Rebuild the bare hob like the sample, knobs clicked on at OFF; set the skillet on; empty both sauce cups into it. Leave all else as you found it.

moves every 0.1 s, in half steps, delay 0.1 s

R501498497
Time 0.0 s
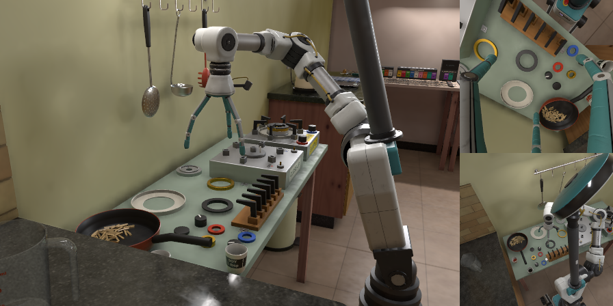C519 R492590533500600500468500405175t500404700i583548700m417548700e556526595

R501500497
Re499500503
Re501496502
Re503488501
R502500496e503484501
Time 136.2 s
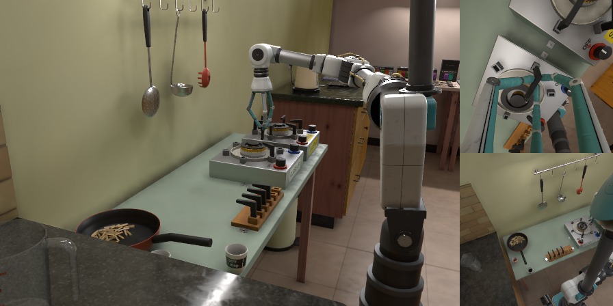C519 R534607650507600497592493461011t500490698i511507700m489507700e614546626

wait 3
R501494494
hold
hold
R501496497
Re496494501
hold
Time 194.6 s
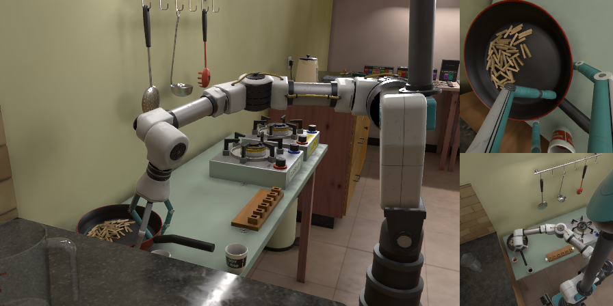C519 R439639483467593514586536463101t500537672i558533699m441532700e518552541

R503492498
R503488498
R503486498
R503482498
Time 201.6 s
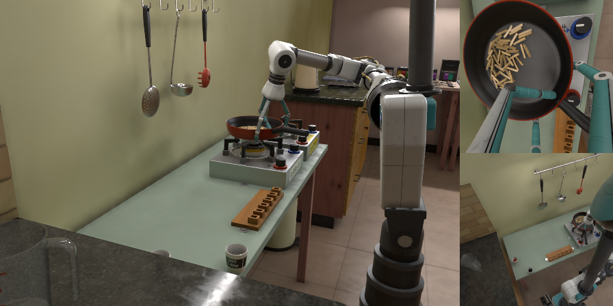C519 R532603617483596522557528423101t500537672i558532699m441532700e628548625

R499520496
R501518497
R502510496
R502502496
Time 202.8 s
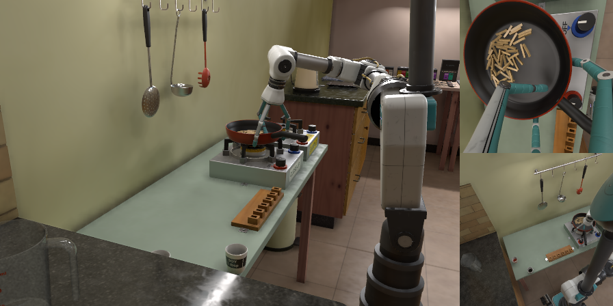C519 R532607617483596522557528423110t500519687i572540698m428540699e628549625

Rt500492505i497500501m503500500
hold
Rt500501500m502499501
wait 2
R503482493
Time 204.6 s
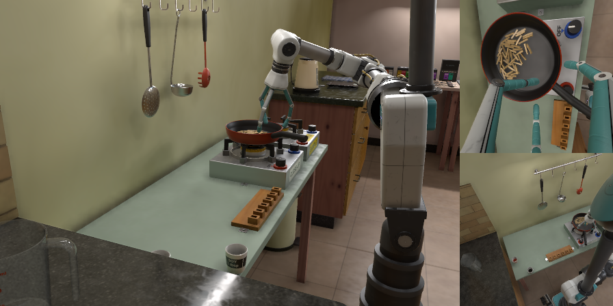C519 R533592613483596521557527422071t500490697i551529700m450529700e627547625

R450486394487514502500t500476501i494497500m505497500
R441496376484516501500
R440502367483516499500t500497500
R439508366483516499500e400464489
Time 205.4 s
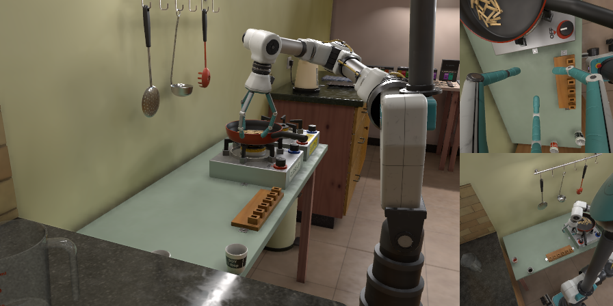C519 R515593574487599508542513410076t500456700i539522700m461522700e597533622

R438518368483518499500
R440520367483518499500e400488460
R441520369483518499500
R441520369483516499500
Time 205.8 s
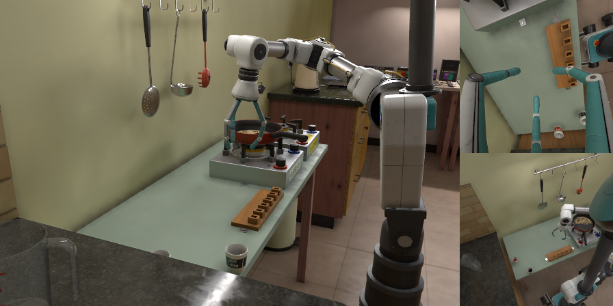C519 R505596552488599500533504406076t500456700i539522700m461522700e577531616

R441522369483516499500
R438524368483516496500
R438524368483518496500
R438526368483518496500e409514430
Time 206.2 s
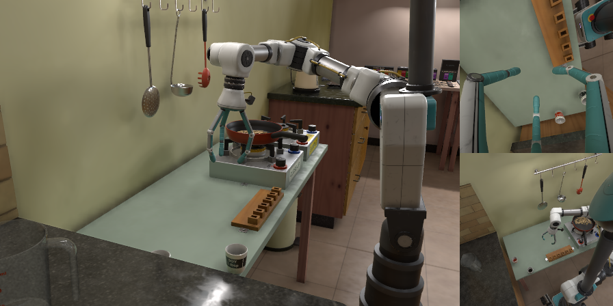C519 R495600530489599492524495403076t500456700i539522700m461522700e560530606

R439526370484518498500e419512431
R439528370483516496500
R441528372483516496500
R441530369483516496500
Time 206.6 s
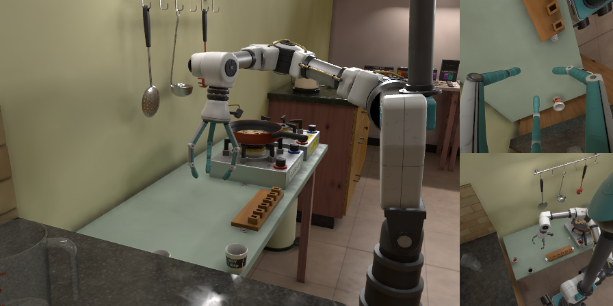C519 R484605508491598484513486402076t500456700i539522700m461522700e545532593

R441530372483516496500
R441532369483516496500
R441534372484516494500
R441536372484518494500
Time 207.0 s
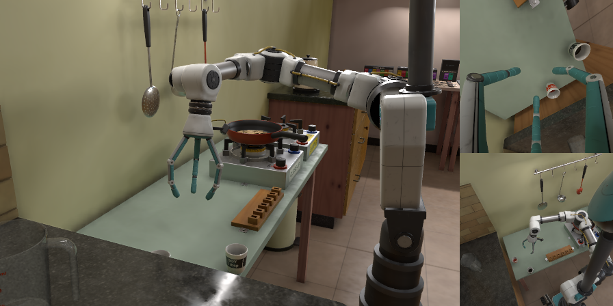C519 R474610486492597476504476403076t500456700i539522700m461522700e532537578

R441538372484518494500
R442542373485518495500
R445544378485516495500
R452546397487514494500
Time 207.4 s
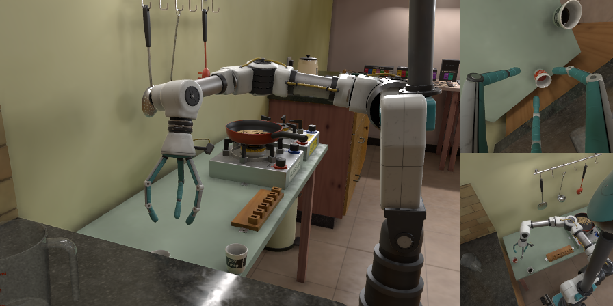C519 R464617465494595469493468405076t500456700i539522700m461522700e523544561

R465544420488510496500
R478530452
R490514478496504501500
hold
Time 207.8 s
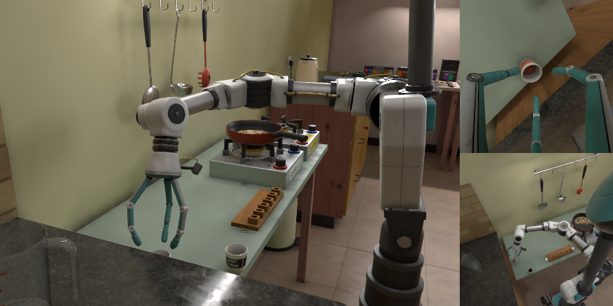C519 R458624452495593463487463408076t500456700i539522700m461522700e519552548

hold
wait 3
R502500499
hold
hold
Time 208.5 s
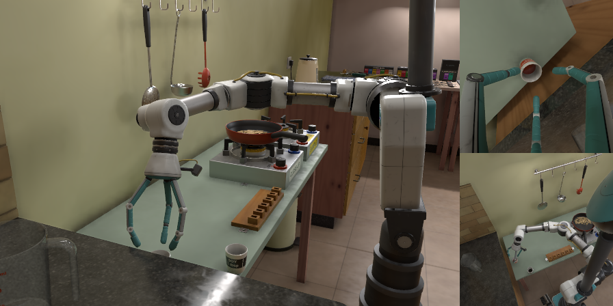C519 R458624452494593463486462408076t500456700i539522700m461522700e519552548

R503516501t500505500i496497500m504498500
R503532501
R503548501t500505500i496497500m505497500
R502552499t500501500i499500500m501500500
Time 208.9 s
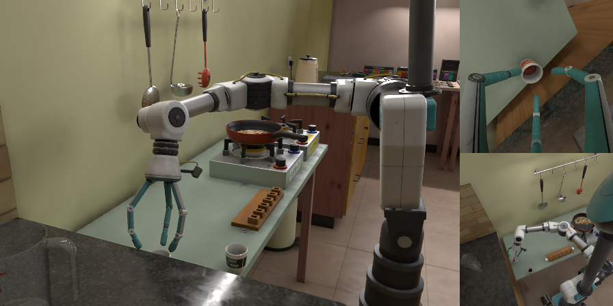C519 R458626452494593463486462408069t500460700i536520700m464521700e519553548

R502554499t500510498i488494498m512493498
R501548497t500502500i498499500m502499500
R503534498t500508499i490494498m510494498
Rt500497501i503502501m497502501
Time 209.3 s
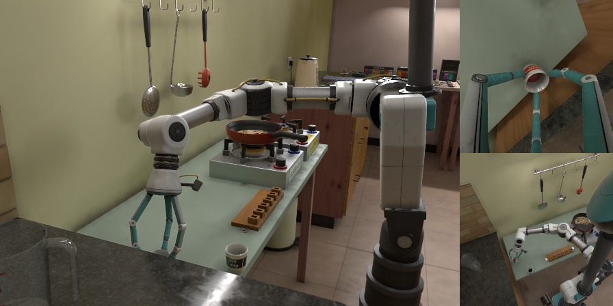C519 R458635453494593463486462408053t500467699i528517699m472516699e519558548

hold
Rt500495501i505503501m495503501
Rt500499500i502501500m498501500
R501498497
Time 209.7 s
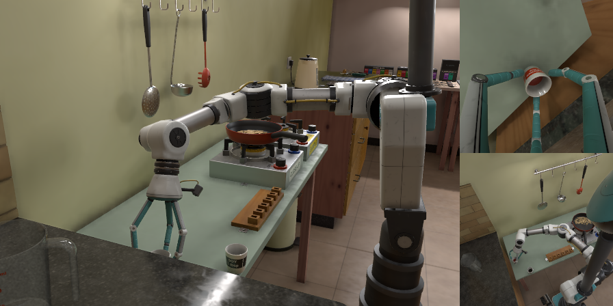C519 R458637453494593463486462408060t500463700i531518700m469518700e519560548

Rt500506500i495497500m506497500
Rt500512500i490494500m511494500
Rt500512500i490494500m511494500
Rt500501499i498499499m502498499
Rt500504498i493495497m507494497
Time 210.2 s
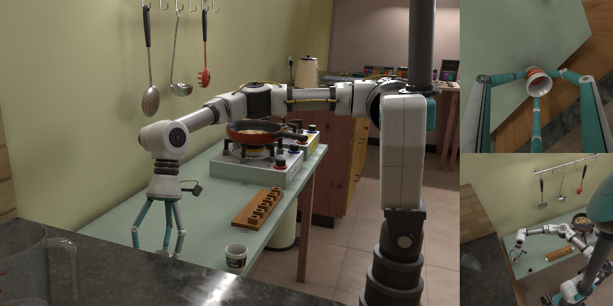C519 R458637452494593463486462408048t500471700i527516700m474516701e519560548

Rt500508497i487492496m512491496
Rt500511497i486493496m514492496
hold
R502496499
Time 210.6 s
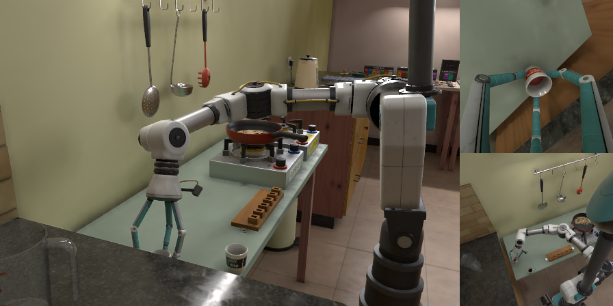C519 R458637452494593463486462408046t500471699i526515699m474515699e519560548

R502492499m514492496
R502486499
R501480497
R501474497
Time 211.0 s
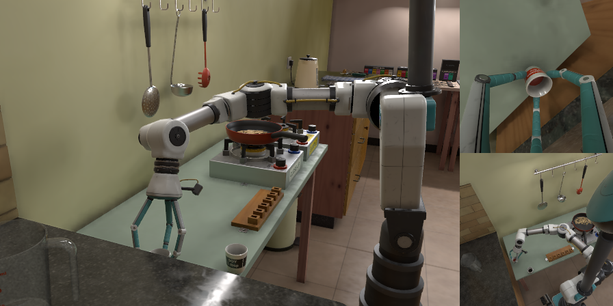C519 R458636453494593463486462408046t500471699i526515699m475515699e519559548

R501468497
R503470498
hold
hold
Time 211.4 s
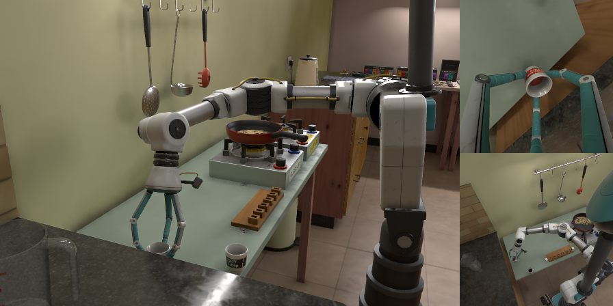C519 R458631452494593463486462408046t500471699i526515699m475515699e519557548

hold
hold
R501482502503498501500
R505466511504494502500
R512452537506484506500
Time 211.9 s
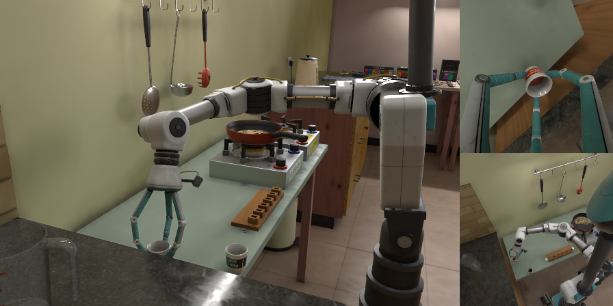C519 R458631453494593463486463408046t500471699i526515699m475515699e519556548

R525450567505474508500
R534454597509464511500
R540456613510458512500
R541458619511454514500
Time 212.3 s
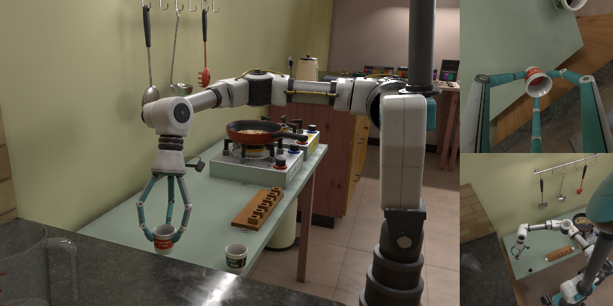C519 R461623462495594465499465406046t500471699i526515699m475515699e521551557

R542458620511454514500
R543460622512452511500
R545460621512452511500
R542460620512452511500e552476583
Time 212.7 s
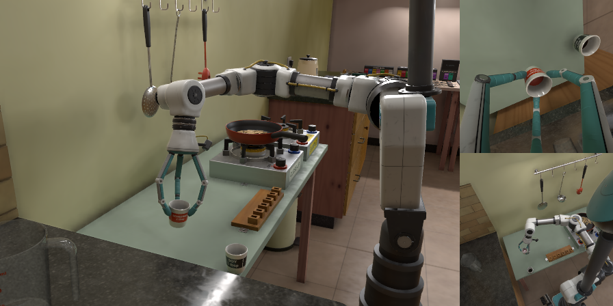C519 R468617483495595470526472408046t500471699i526515699m475515699e528546573

R542460620512452511500e559474583
R542460620511452510500
R542460620513452508500
R542460620512452507500
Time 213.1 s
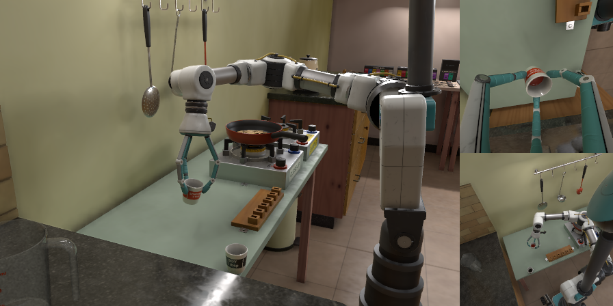C519 R475611503496597475552481417046t500471699i526515699m475515699e538542588

R542460620512452507500
R542460620512452507500
R542460620512450507500
R542460620512450507500
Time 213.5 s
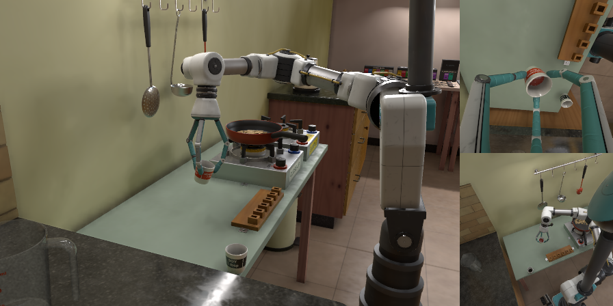C519 R482605524497598480574488434046t500471699i526515699m475515699e549540599

R542460620512450507500
R542460620510450505500
R542460620510450505500e572488544
R542460620509450503500
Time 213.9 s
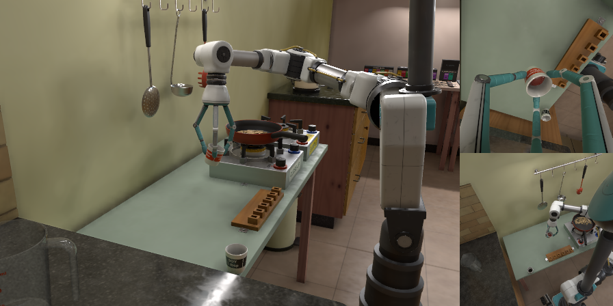C519 R489598545498599485590495457046t500471699i526515699m475515699e561539609

R542460620511452502500
R544460619511452502500t500509498m515493495
R542460620511450502500
R542460620511450502500
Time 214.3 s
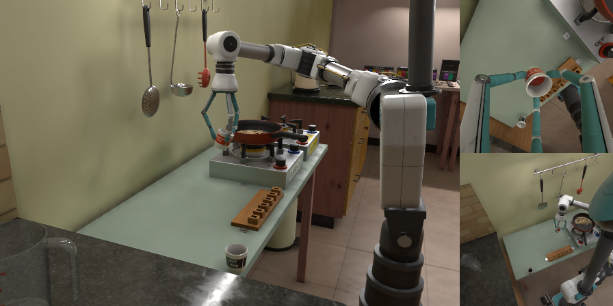C519 R496592566500600490599499483046t500471699i526515699m475515699e572537615

R542460620510450501500
R545464621509452503500m513492496e568498525
R548470622507454507500e578502525
R553488618505462516500
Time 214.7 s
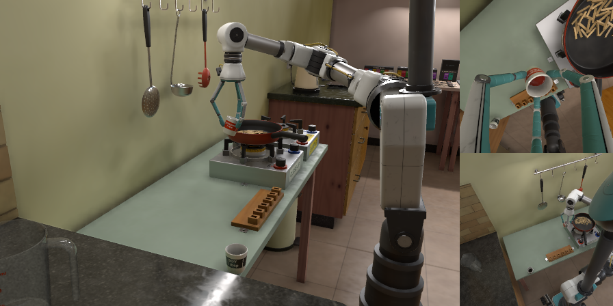C519 R502586587500600495599500512046t500471699i526515699m475515699e583537619

R557506611501470523500
R560530599496482534500
R561544589491490542500
R561554582488496544500
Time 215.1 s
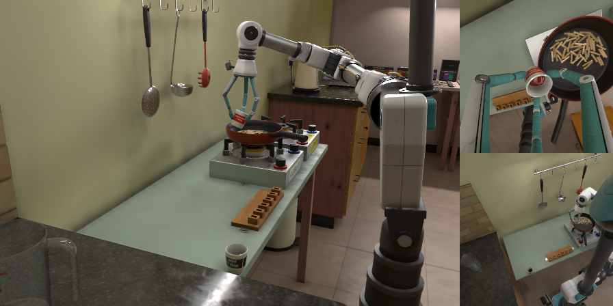C519 R510586606489599495595512530046t500471699i526515699m475515699e602541624

R557552573486498545500
R548544555484500546500
R538534537486500548500
R527522520484500549500
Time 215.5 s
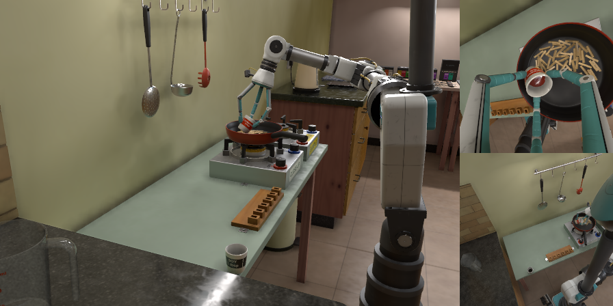C519 R518595619465593487588537530046t500471699i526515699m475515699e630551625

R520516509484500549500
R517512504484500549500e602526462
R516512502484500549500e596528461
R517508504484500549500i485494496m513491496e584532460
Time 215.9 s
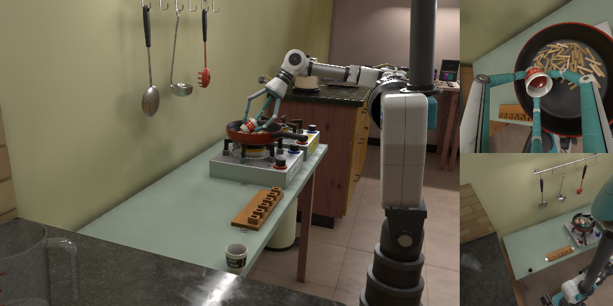C519 R520598621441578479574562526046t500471699i526515699m475515699e650555619

R517504504484500549500
R518498505484500549500
R517492504484502549500
R517486504484502549500
